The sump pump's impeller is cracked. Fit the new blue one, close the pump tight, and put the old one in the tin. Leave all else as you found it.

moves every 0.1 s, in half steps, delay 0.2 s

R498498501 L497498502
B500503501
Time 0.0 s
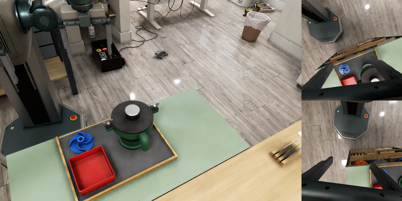C545 R370636395500600500596500528128e305581343 L450620423500600500596500528128e489564497

B499509503
B497519507
B496529511
B495538514
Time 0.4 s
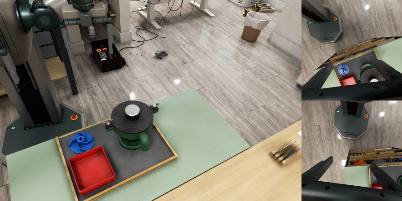C545 R373636396500600500596500528128e307581344 L452620424500600500596500528128e490564498

B494546517
B493552519
B492557521
B491561523
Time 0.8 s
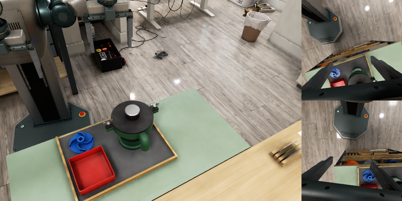C545 R389636404500600500595500532128e326581349 L468620435500600500595500532128e503564511

B490564524
B490565524
B491565524
B491563523
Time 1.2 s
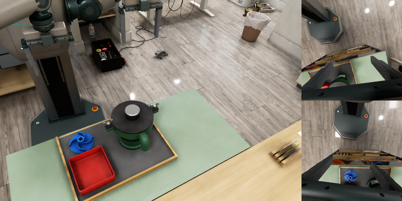C545 R422636421500600500592500539128e358581360 L498620458500600500592500539128e524564534

B492559522
B492555520
B493549519
B494542516
